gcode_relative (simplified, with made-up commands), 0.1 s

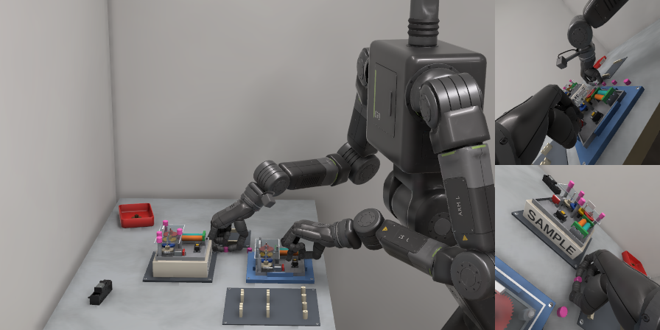R 393 -227 -3, 7 0 -100, 100 -4 7, 1, tips 18 35 105, 20 58 107, 6 43 72, -10 40 64, -21 39 57. L 261 -58 45, 52 -25 -82, -64 53 -56, 0, tips 21 -44 80, 17 -48 125, 6 -44 74, -10 -40 66, -22 -39 59. Base. Camera 614 1689 762, -14 -95 -27, -99 14 0

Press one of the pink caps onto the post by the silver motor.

T1 G91 G1 X0.6 Y0.5 Z6.9 A0.0 B0.0 C0.0 S0.0
T1 M100 (thumb) -0.2 1.4 -0.5
T1 M100 (index) 0.3 -1.2 -1.3
T1 M100 (middle) 0.0 0.0 -1.0
T1 M100 (ring) 0.0 0.0 -1.3
T1 M100 (little) 0.8 1.1 -2.3
